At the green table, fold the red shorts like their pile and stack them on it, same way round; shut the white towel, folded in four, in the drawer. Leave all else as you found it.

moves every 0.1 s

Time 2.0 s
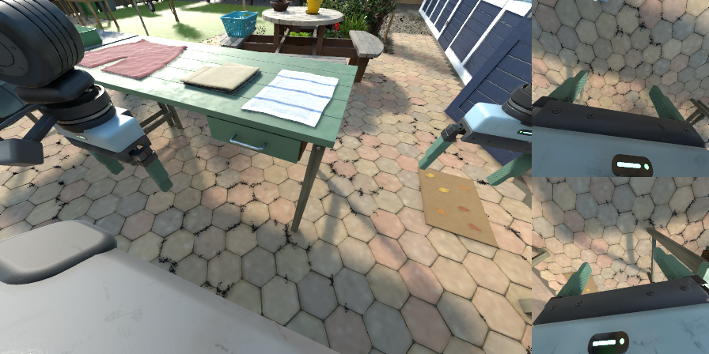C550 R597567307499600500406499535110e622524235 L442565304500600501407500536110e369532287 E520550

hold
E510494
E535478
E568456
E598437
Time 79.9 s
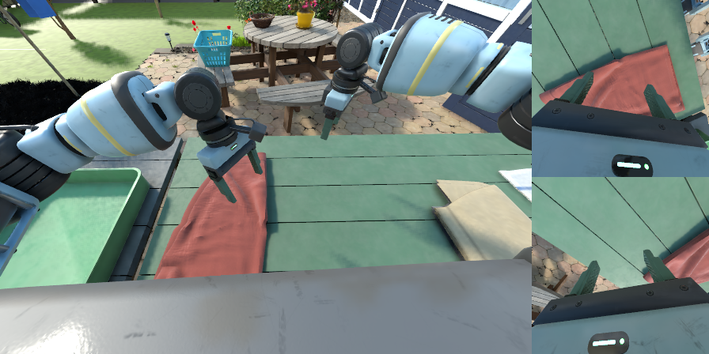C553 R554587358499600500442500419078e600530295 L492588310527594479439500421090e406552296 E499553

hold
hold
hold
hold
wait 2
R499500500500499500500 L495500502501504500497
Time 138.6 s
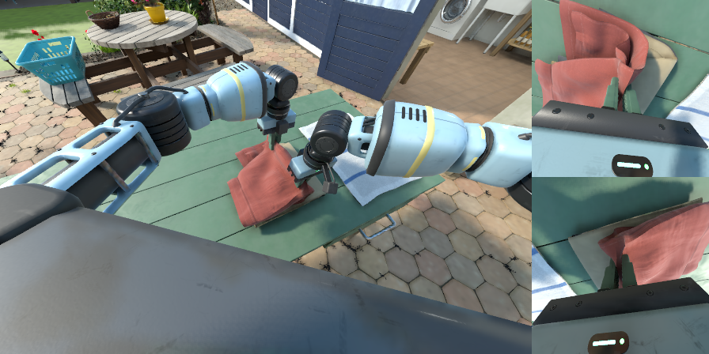C555 R527613323487599509410492458008e598543278 L509613361495600491589508544009e451553318 E514555

R509507504 L508507504500500502500
R508507504499500501500 L508507504
R508507504 L508506504
R507506503500500501500 L507506504499500501500
R504503501500500501500 L504504502
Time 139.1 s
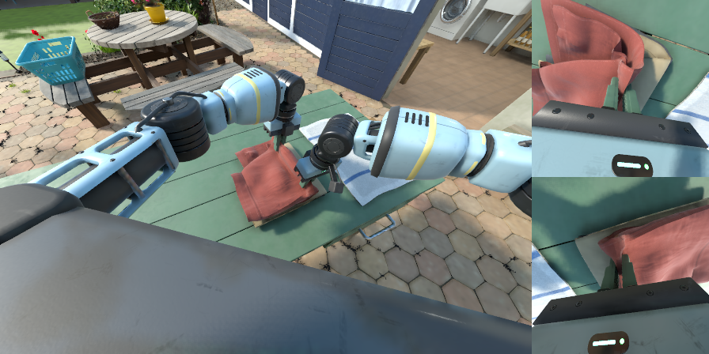C555 R532617325485599508410490457008e601545277 L514617364493599491589510545009e462554315 E514555

hold
hold
hold
hold
hold
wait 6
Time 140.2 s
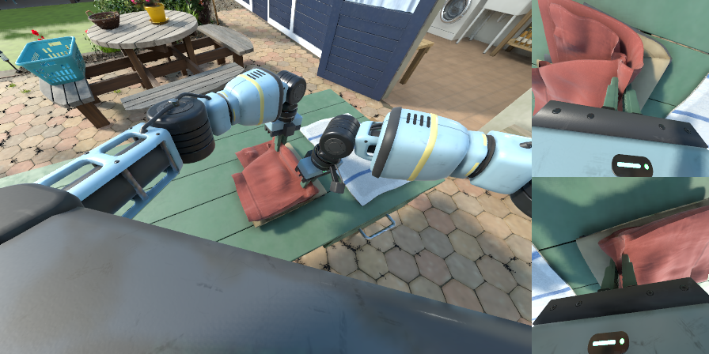C555 R532617325485599508410489458008e601546277 L514617364493599490589511544009e463554315 E514555

R502501500 L502501499
R505503499 L505503498
R507504498 L507504497
R506503498 L507504497
R504502498500499500500
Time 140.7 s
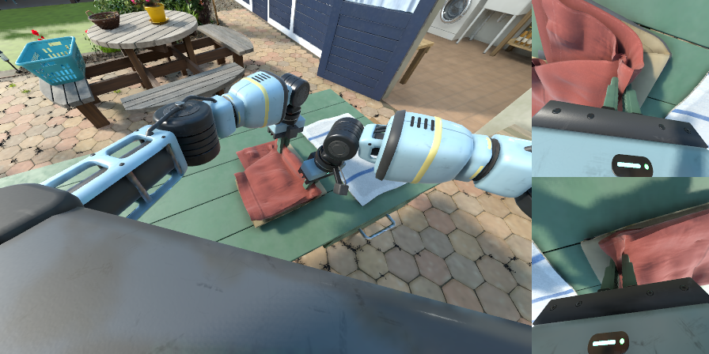C555 R534619325485598508410489457008e603546276 L517619363493599490589511545009e466555313 E514555

hold
L500500500
hold
hold
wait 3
R501498500500500500514 L501499500500500500512
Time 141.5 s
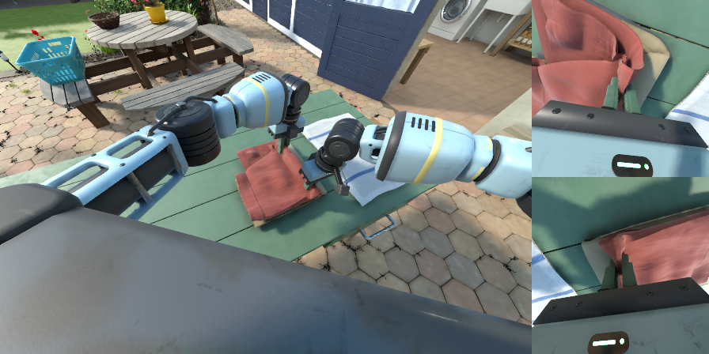C555 R534619325485598508410490457008e603546275 L517619363493599491589510545011e466555313 E514555

R504493502500500499500 L504493502
R507486504501501498540 L508486504501500499532
R509481504501501498500 L511481505502500498500
R509478504501500497528 L510478506502500497529
R509476505502499497500 L507475504501499497500
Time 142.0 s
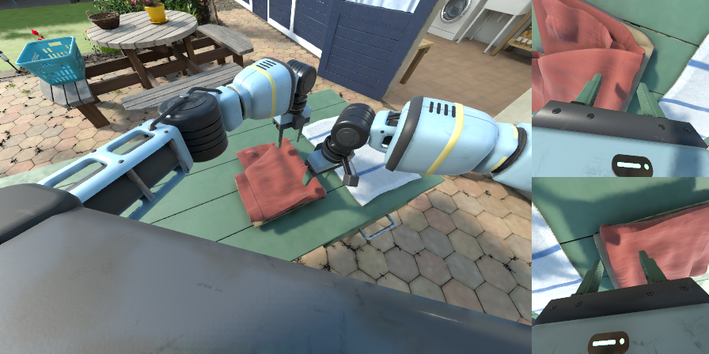C555 R539610327489599510410494457064e605542275 L521609365497600493589506545064e470551312 E514555

R510473505502498497500e503481498 L503474502501498497500
R509472504501497497500e502480498 L502472501502497497500
R509471504502496496500 L502471500502496496500
R508472504502495496500 L502471500502495496500
R508472503502495497500 L502472500502495497500e488485505
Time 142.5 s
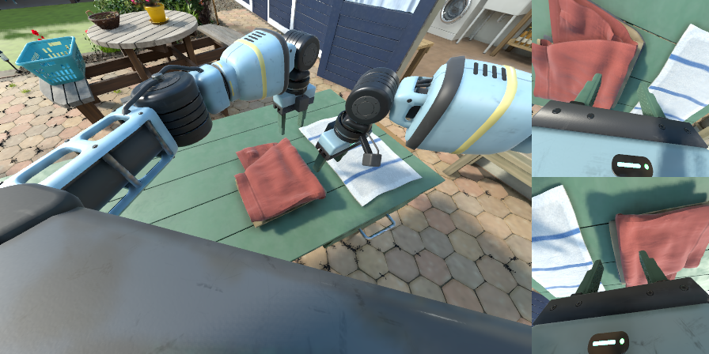C555 R544594329494599513413501450064e606532273 L523593365504600496586499551064e463544316 E514555

R507473502502496497500 L502473500502496497500e490484504
R506475501501496497500 L502475499502496497500
R504477502501497497500 L501477498501497498500
R503482501501498498500 L501482499501498498500
R502490501501498499500 L501490500
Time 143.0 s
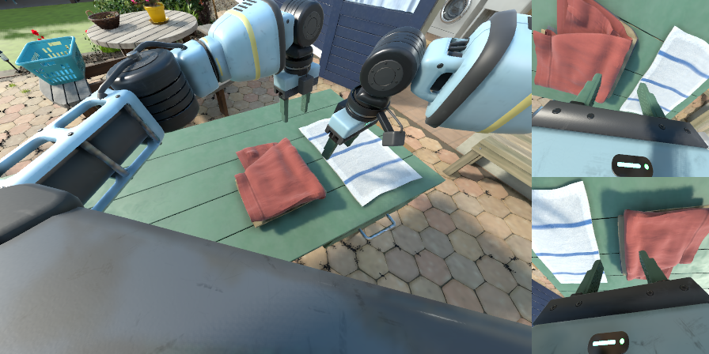C555 R546581329498599515417507445064e607525271 L523581364508600500582493556064e459537317 E514555

L500497500500499500500
R500500500
hold
hold
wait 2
B501497501
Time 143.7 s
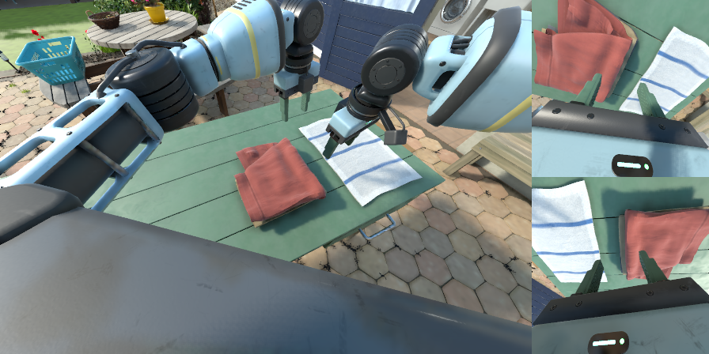C555 R546581329498599515417507445064e607525271 L523581364508600500582494557064e459537317 E514555

B504493503
B506490504
B507487505
B509483506
B511480508
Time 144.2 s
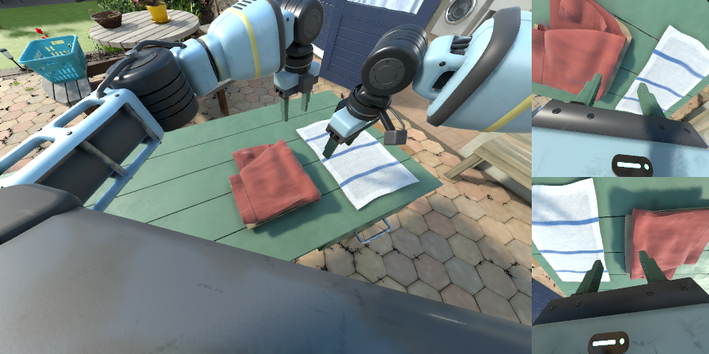C555 R546581329498599515417507445064e606525271 L523581364508600500582493557064e458537317 E514555

B513477509
B514475509
B515473510
B516470511
B518468512
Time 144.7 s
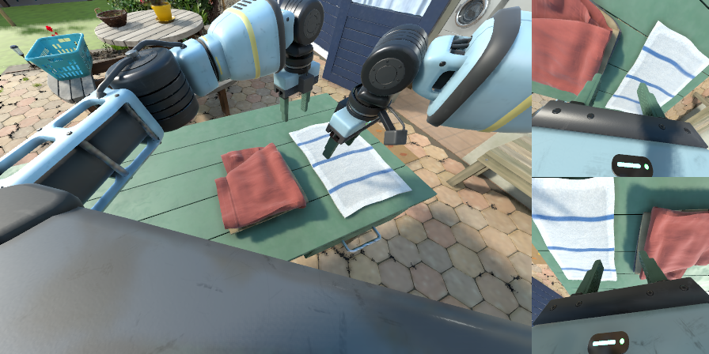C555 R546581329498599515417507445064e606525270 L523581364508600500582493557064e458537317 E514555

B519466513
B519465514
B520464514
B521463514
B521462514
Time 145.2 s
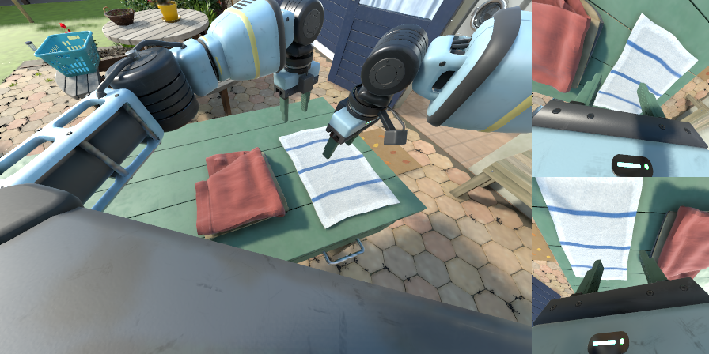C555 R546581329498599515417507445064e605525270 L523581364508600500582493557064e457537317 E514555

B521462514
B521462515
R500500500 L500500500 B521463515
B521463514
B520464513
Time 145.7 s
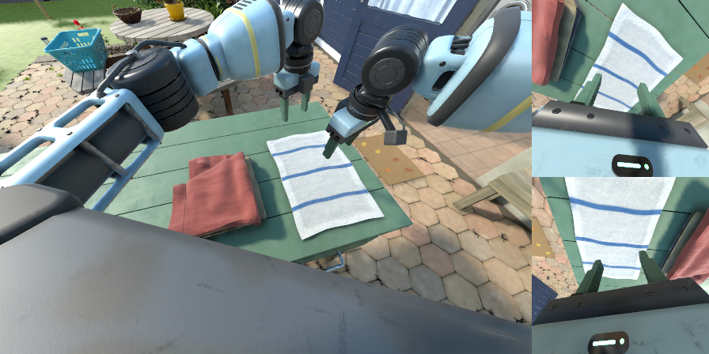C555 R546581329498599515417507445064e605525270 L523581364508600500582493557064e457537317 E514555

B519465513
B518467513
B517469512
B516471511
B515474510
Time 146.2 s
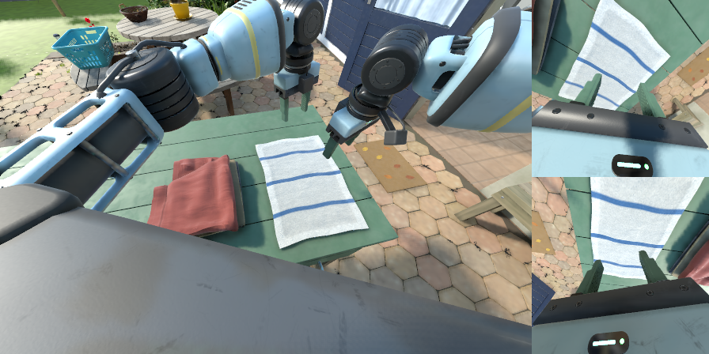C555 R546581329498599515417507445064e606525270 L523581364508600500582494557064e458537317 E514555

B514476509
B512478508
B510481507
B508484506
B507488505
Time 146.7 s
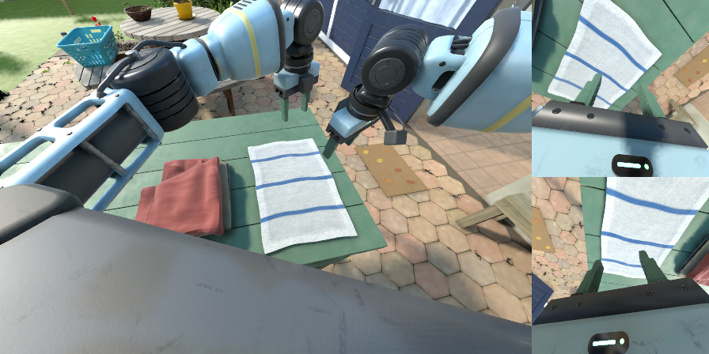C555 R546581329498599515417507445064e606525271 L523581364508600500582494557064e458537317 E514555

B505491504
B503494502
hold
hold
hold
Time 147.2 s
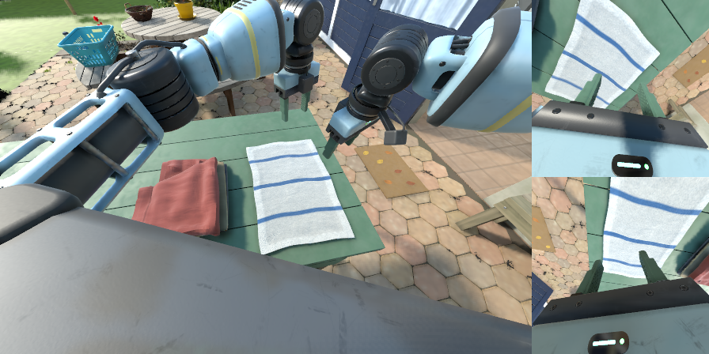C555 R546581329498599515417507445064e607525271 L523581364508600500582494557064e459537317 E514555

hold
hold
hold
hold
hold
R506502499499496500500 L494502498500496501500
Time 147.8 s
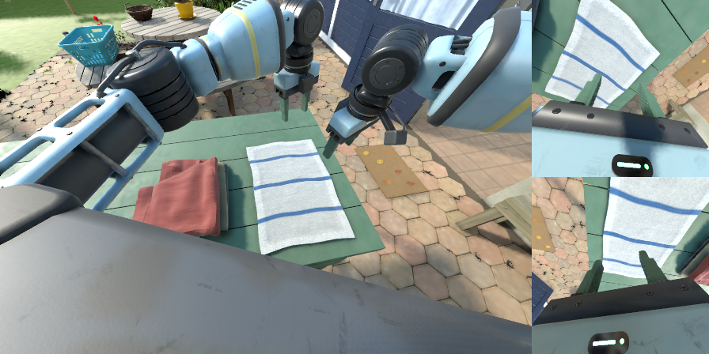C555 R546581329498599515417507445064e607525271 L523581364508600500582494557064e459537317 E514555

R512505499498491499497 L488505496500491501497
R515507499497489498500 L484507495499489502500
R515507499496487498497 L483508493499488502497
R516509499496486498500 L483509491499487502500
R516511500496486498500 L483511490499486502500
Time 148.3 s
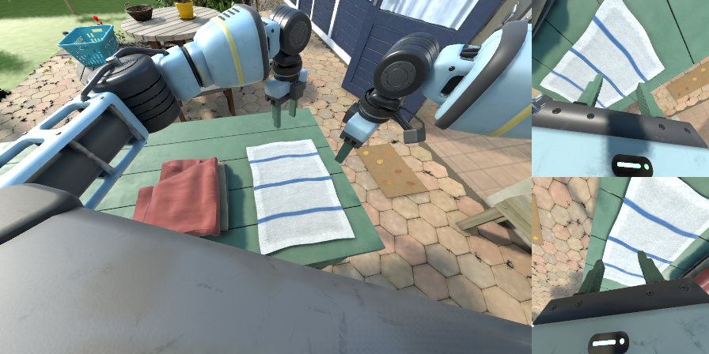C555 R554585329498600509431505428059e611528269 L515585361505600500569496573059e448540319 E514555

R514512501495485498500 L482512489499485503500
R512513501495484498496 L482514487499484503496
R508515500496483498500 L483515486500483502500
R505516500497482499500e497505503 L484516486500483502500e480507500
R501517502498482499500 L485517485499482502500e481507499
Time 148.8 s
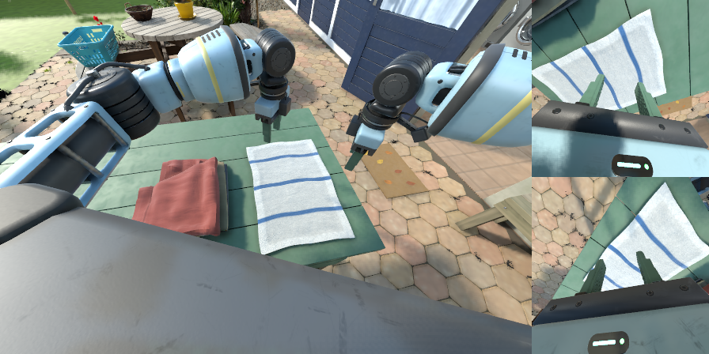C555 R560593329499600501457500410055e611532270 L506593354501600501543499590055e436545320 E514555

R499517506499482499496 L487518483499481501496e480510498
R498521508500482500500 L488521480499482500500e481513498
R497521511500483500500 L490521480500483500500
R496521514500483500500 L491521479500483500500
R495520515500484500496 L492520479499484500497
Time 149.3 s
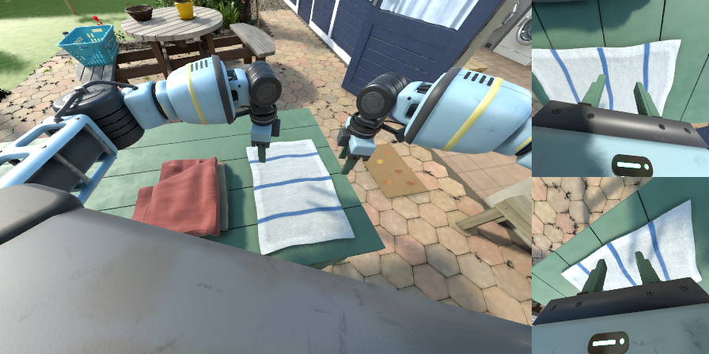C555 R558604334500600499490499401051e606538274 L499604344500600501510499599051e426551319 E514555

R495520515501485500500 L494520479499486500500
R495520515501487500500 L496519480500487500500
R496518514500488500500 L496518481500488500500
R496515512500490500500 L497516484500490500500
R497509507501494500500 L498510491500494500500
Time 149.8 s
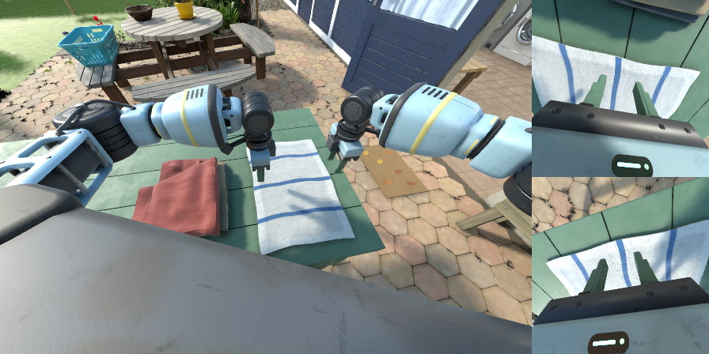C555 R556614342500600499515499401047e598545278 L497614333500600500486500599048e421558317 E514555

R499503503
hold
hold
R499506499 L501506499
R499513499 L501512499500499500500
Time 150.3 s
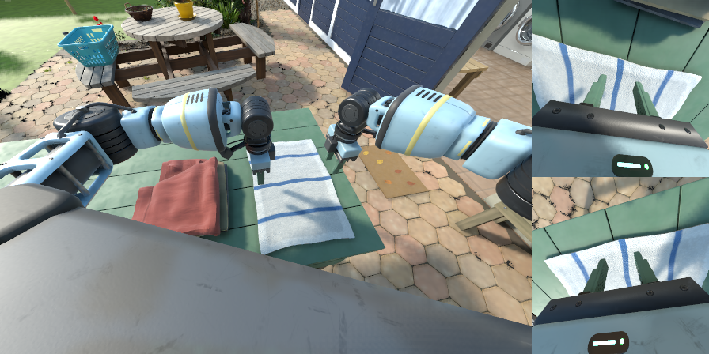C555 R555616342500600500516500401047e598546279 L497616332500600500484500599048e421559316 E514555

R498518499499499500500 L501517499
R498519499e495507502 L501519499
R497520498 L501521498499499500500e503506499
R497520498 L501520498
R498518499 L501517499
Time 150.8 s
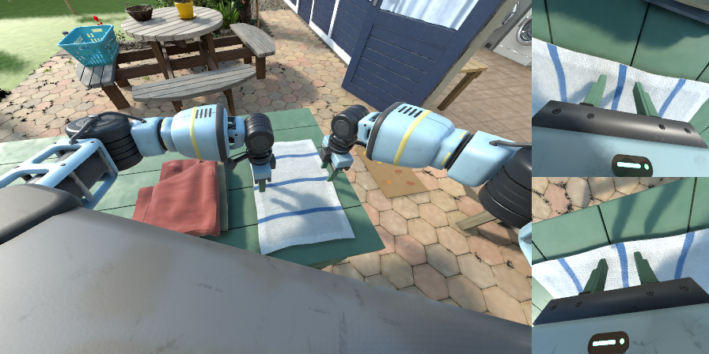C555 R554626342500600499517500401047e595551279 L497626332500600500482501598048e422563316 E514555

R499514500 L501515498
R499508500 L501508499
R500502499500499500500
R500500499
R500500500
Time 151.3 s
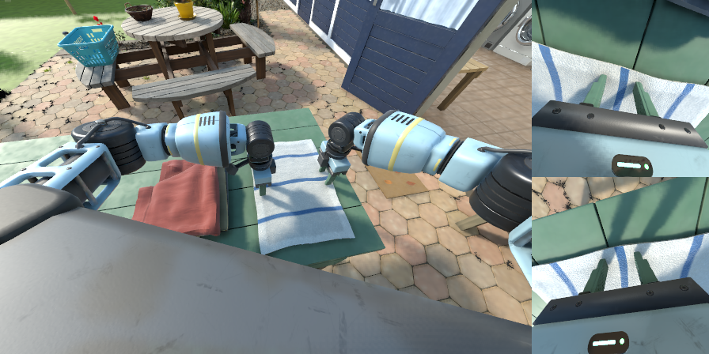C555 R554630341500600500518500402047e595553279 L498630331500600500482501598048e422565315 E514555

hold
R500501500 L500501500
R500503500 L500503500
R500503500 L500503500
R500503500 L500503500
R500503500500500500497 L500503500
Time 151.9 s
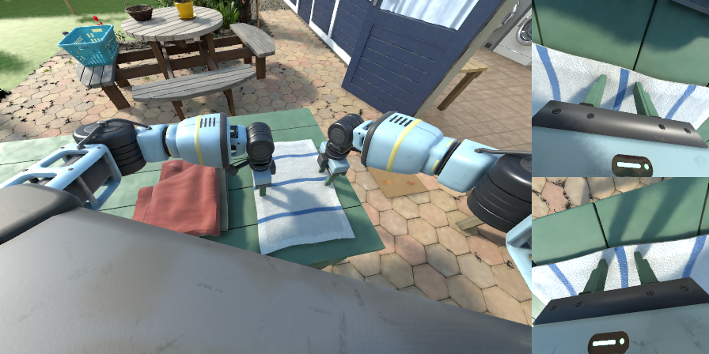C555 R554632341500600499518500402046e594554279 L497632331500600500482501598048e422566315 E514555

R500504500500500500496 L500503500
R500504500 L500503500500500500497
R500503500500500500503 L500504500500500500508
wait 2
R500504500
hold
